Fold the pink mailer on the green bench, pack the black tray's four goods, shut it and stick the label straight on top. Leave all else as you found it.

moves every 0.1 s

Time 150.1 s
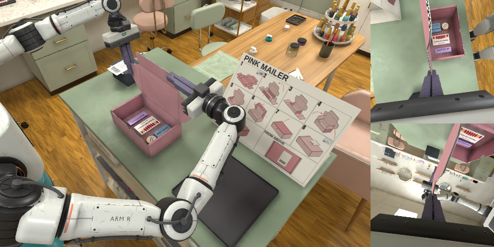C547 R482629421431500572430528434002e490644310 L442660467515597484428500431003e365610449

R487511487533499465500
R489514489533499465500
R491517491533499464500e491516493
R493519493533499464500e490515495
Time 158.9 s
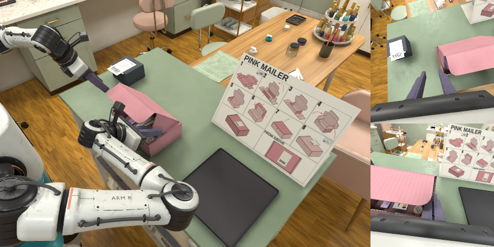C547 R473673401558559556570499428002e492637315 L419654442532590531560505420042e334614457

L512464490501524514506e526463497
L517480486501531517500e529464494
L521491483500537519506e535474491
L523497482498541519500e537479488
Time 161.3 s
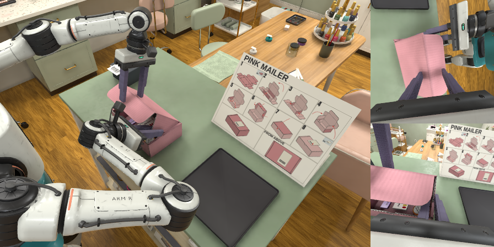C547 R473673401558559556570500428013e492638315 L449653421479596480431470434064e389600428

R486506488494500507500e500497503
R485507479488501513500
R500502470483501518500
R517498471485503524497
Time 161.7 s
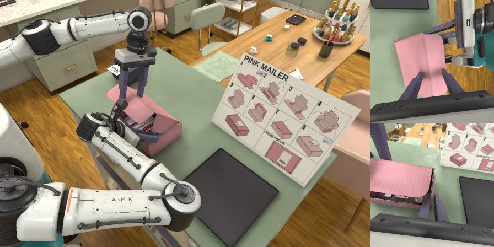C547 R470675392547576544569500428013e493635312 L449653421479596480431470434064e389600428

R528496485496511528500
R534496502507521530500
R537497515514528532500
R537498523516532534500e498501478
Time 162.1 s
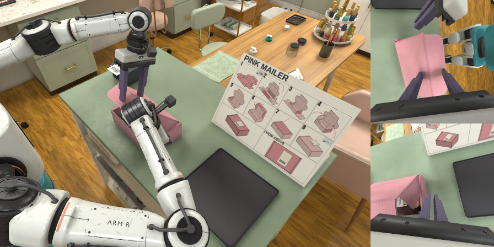C547 R483674392519589540540530414010e495631296 L449653421479596480431471434063e389600429

R535498525513533535496
R532499526510532536490
R525501528508532538500
R519503530504532539500
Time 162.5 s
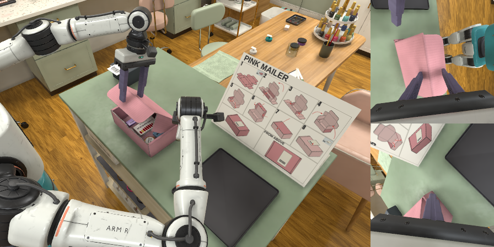C547 R497673403492586551472547416000e494634296 L449653421479596480431471434063e389600429

R512505532501530539500
R505506534498529539500
R499508536494528540500
R490509539492525540500
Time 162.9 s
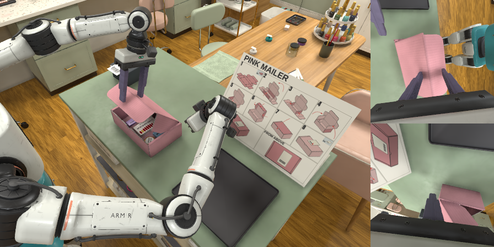C547 R500676418466575557420509440000e492639312 L449653421479596480431471434064e389600429

R479509542490523539500
R467511544488520537500
R456512548486518535500
R451514546487514530500
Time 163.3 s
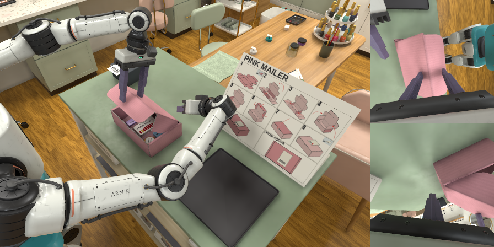C547 R486680437444559559418451471000e483641334 L449653421479596480431471434064e389600429

R455513536491509520500
R463512525495505510500e486506515
R469512517
R476510512 L500503501502500498500
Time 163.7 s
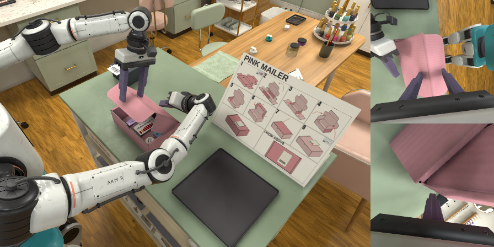C547 R469685449438553559427433483000e476643344 L449653421479596480431471434064e389600429

R487506506 L501509503507500493500
L502514504511500489500
L503515504512500487500
L503515503510500488500e481500518
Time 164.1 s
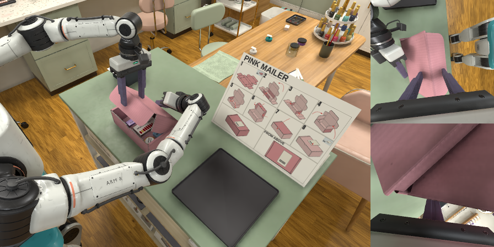C547 R466687451439553559427434483000e475644344 L450657422493600494428491431064e381601437

L503515503507500492500
R500500500 L504516505504500496497
L505517505501500498508
L504517504502500498500
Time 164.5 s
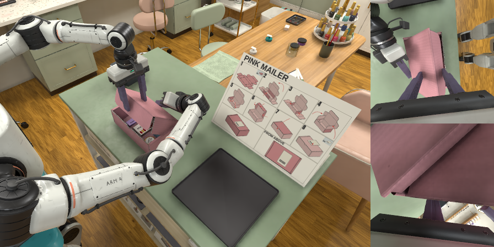C547 R466687451439553559427434483000e475645344 L451663423501600501428502431064e377602440

R500501500 L500517501506500494500
L497517498509500491500
L494517497509500491490
L494516496507500493497
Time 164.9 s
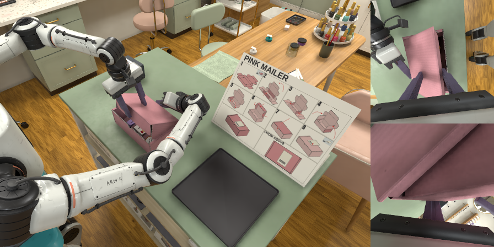C547 R466687451439553559427434483000e475645344 L451670423514598513429519432063e372604444

L494515496504500496500
L493512495500500500500
L492508493495500506508
L491507492491500511500
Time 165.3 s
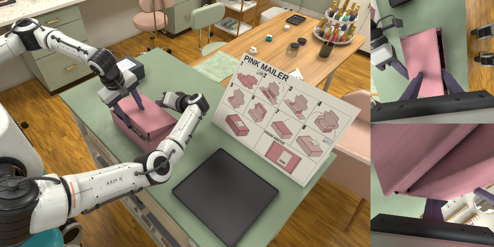C547 R465687451439553559427434483000e475645344 L448674421516597515430523432064e371606445

L493506495488500513500
L495507496488500513500
L496509496489500512500
L497511497491501510500
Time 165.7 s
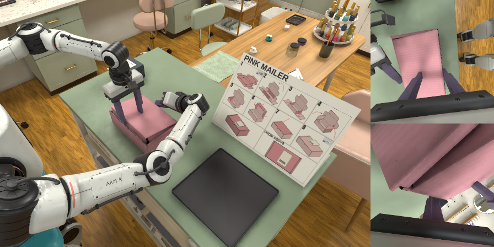C547 R465687451439553559427434483000e475645344 L446675419501600501428502431066e375609443

L497513497492501508500
L497512498494500507500
L498509498495500506506
hold
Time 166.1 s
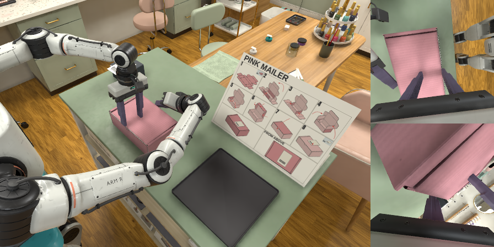C547 R466687451439553559427434483000e475645344 L446678418493600493428491431062e377611441

hold
hold
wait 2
R514486496 L499492502500500500500e498493502
R526472489501498497512 L500482505501501499497e497487502
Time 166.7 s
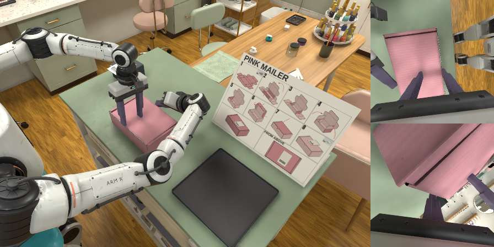C547 R466686451438553559427434483000e475644344 L446678418493600493428491431062e377610441

R526467473504492488500 L502477509502501497500
R517470459507486479515 L503479512503501495495
R512478459509480473500 L505483523505502492500
R508486466509475469500 L507488533508503488500
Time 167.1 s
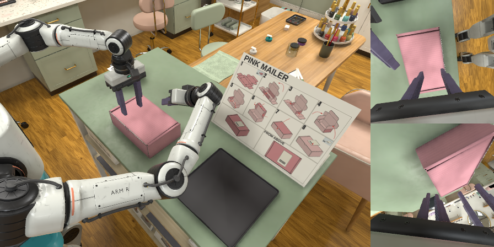C547 R477672436445564553417459463015e485639331 L447668425501600499426500432057e373605444

R506490472508471468500 L508490540509503486495
R506492474507469469503 L509490541510503485491
R507492475506467471500 L509490541511503485500e471496514
R508492475505466472500e508480496 L509490542511503484496e471497513
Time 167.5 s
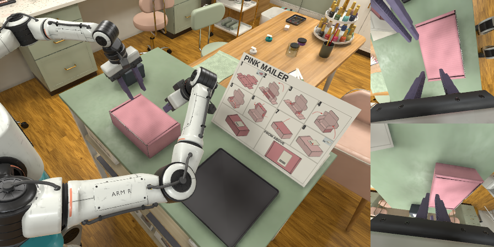C547 R480668424458582540434503425018e490633327 L451664443523596514426527438048e361604450

R508492475503464474500 L509490542511503484500
R508491474501463475504 L509490542512503485495
R508491474499462477500 L509490542512503485500
R508491474498461478500 L509489542512502485496
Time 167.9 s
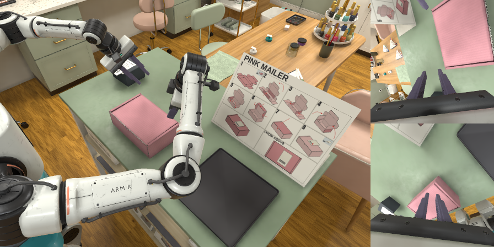C547 R484664413475594524489522403022e492625326 L454659461545585528433553449039e349605454

R507490475496460480500 L508489543512502485500
R507491476494460482500e502481503 L508489542513503485495
R506493482492459484500e501472507 L508488542513502485500
R505496488491461487500e500468508 L507488540512501486500
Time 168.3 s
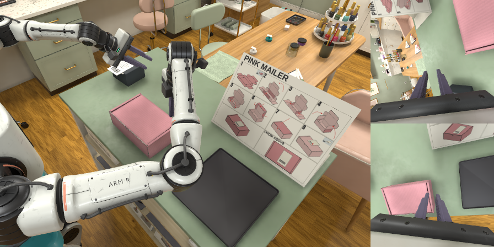C547 R487660403493600507552509415022e493616327 L458654480563566541445575463030e340610456

R503498494493475492500e499478508 L504492526508501490500e489506501
R502500498497491497500
hold
L500502499
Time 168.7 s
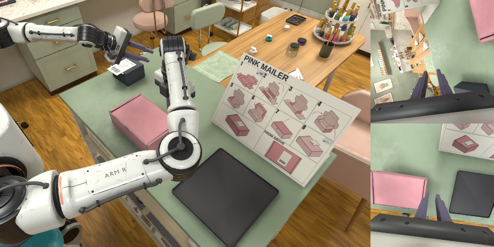C547 R488660401500600500570500429022e493610329 L459652486569557544452582469030e337611457

hold
hold
B498500504
B492500516
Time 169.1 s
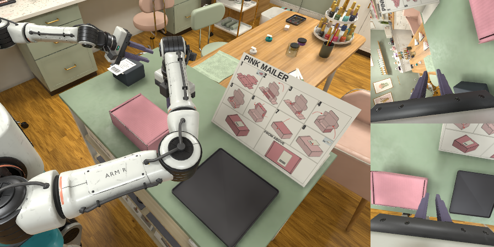C547 R487660402500600500570500429022e493610329 L458652486569557545452582469030e336611456

R499499500 B483499534
R497498501 L497498501 B475499549
L496498500 B470499558
B470499558
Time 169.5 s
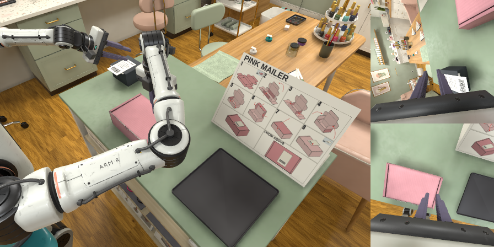C547 R470660410500600500579500439022e486610339 L430652490562557553457582463030e313611443

B474499551
B482499537
L502501501 B491499519
R502501500 L503502501
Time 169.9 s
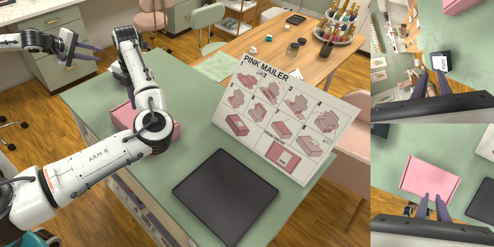C547 R455660414500600500586500448022e479610346 L405652489556557560462582458030e295611429

hold
R501501500 L502500500
hold
hold
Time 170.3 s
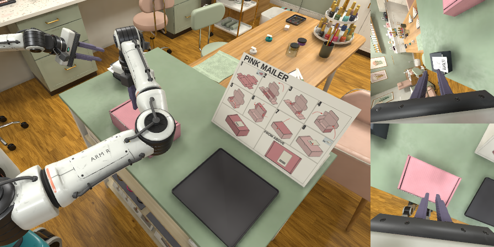C547 R456660414500600500586500448022e479610345 L407652489556557560461582458030e296611430

hold
L499517499
L497532499
L497525500
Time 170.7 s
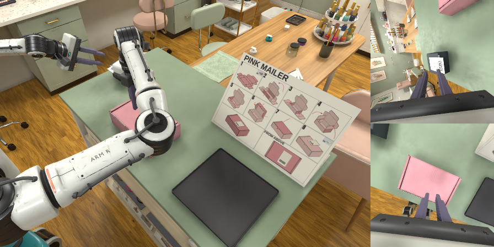C547 R456660414500600500586500448022e479610345 L406659489556557560461582458030e296615430

L499508500
hold
hold
L504515505
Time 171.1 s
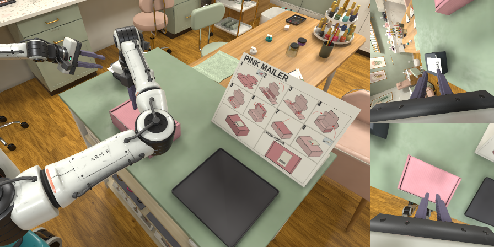C547 R456660414500600500586500448022e479610345 L406661489556557560461582458030e296616429

L508529510500499500500
L509532511
L509525510500499500500
L508518510
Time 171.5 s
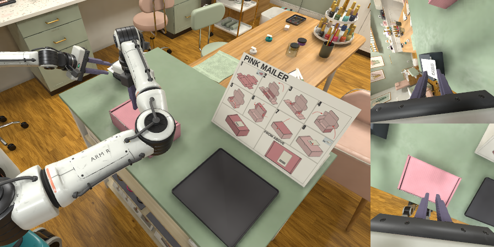C547 R456660414500600500586500448022e479610345 L409672493555557561461582458030e302622429

L509514510
L510511510
L509510509
L505506506
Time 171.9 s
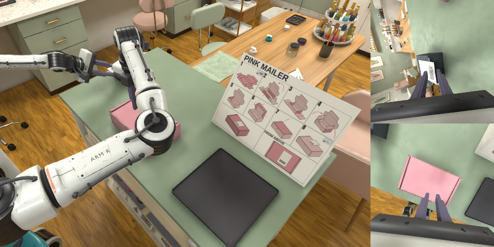C547 R456660414500600500586500448022e479610345 L414678498555557561462582457030e308625429

hold
hold
L499500500500500500470
hold
L500500500
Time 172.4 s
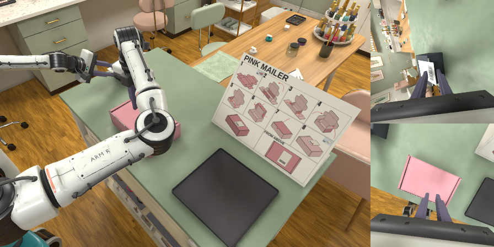C547 R456660414500600500586500448022e479610345 L414679498555557561462582457025e309625429

hold
hold
hold
hold
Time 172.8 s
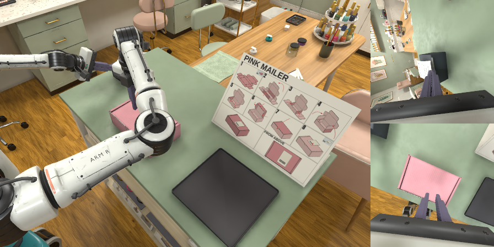C547 R456660414500600500586500448022e479610345 L415676499556555562463584460000e308625429

hold
L498511498
L497504497
L496495496
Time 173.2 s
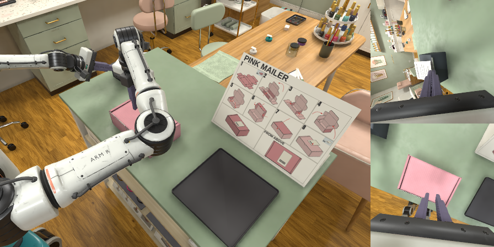C547 R456660414500600500586500448022e479610345 L414675498556555562463583459000e308625429

L496484495e497485503
L497474496e495480503
L497468496
L496464496
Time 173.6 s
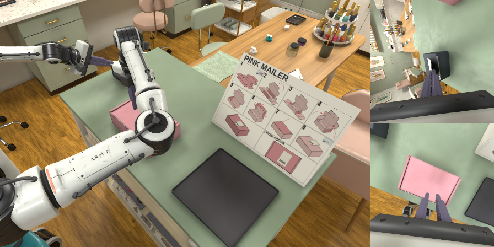C547 R456660414500600500586500448022e479610345 L413666496555557561462582458000e305618430

L497459496
L497461497
L498476498
hold
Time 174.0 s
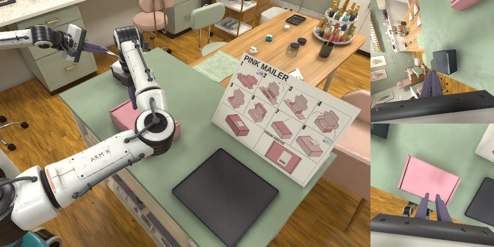C547 R456660414500600500586500448022e479610345 L411651495555557561462582458000e303611431

hold
hold
hold
hold
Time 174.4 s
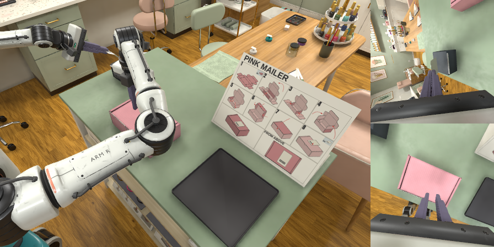C547 R456660414500600500586500448022e479610345 L411651495555557561462582457000e303611431

R506500502500502500500 L514499476500501500500
R513500504500505500500 L528499452
R516500505500506500500 L534498442500501500500
R516500505500506500500 L533499443500501500500e526496500
